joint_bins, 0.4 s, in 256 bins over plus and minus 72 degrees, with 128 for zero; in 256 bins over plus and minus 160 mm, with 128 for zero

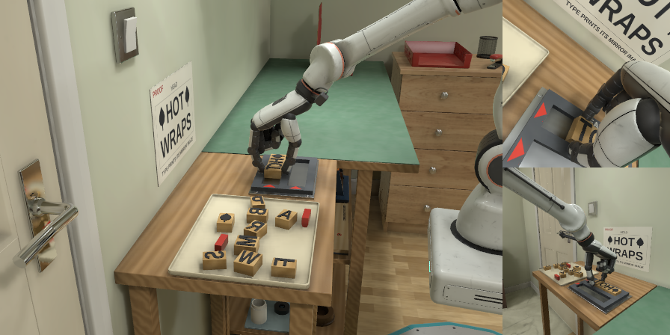R joints 9 -4 125 11 28 -37, 567 -35 840, -2 -3 -100, 100 10 -2, 21, tips 22 39 176, 22 98 178, 9 64 89, -15 61 79, -31 59 72. Torso joints 342. Base. Camera 286 1058 1320, 27 -88 -39, -96 -29 -1

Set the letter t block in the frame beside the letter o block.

128 128 128 128 128 128 47 128 122 129 128 135 129 128 128 128 128 127 128 128 128 128 128 128 128 128
